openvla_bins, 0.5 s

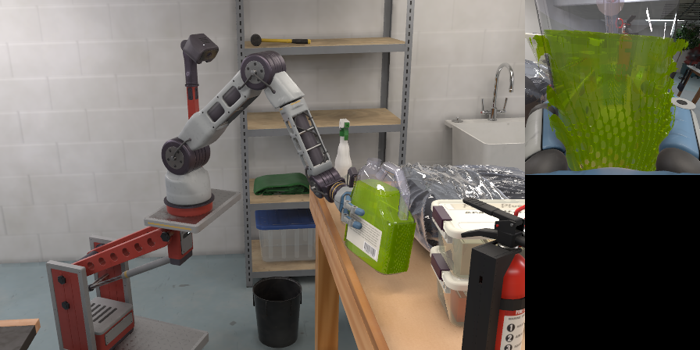R 288 107 1412, 41 34 -85, -91 5 -42, 80, tips 17 -47 147, 18 49 148, -18 49 147, -18 -47 147. Base. Camera 702, -2 -95 -31

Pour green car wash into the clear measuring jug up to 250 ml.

110 110 133 112 97 138 131 128 128 128 128 128 128 128 128 128 128 128 128 128 128 128
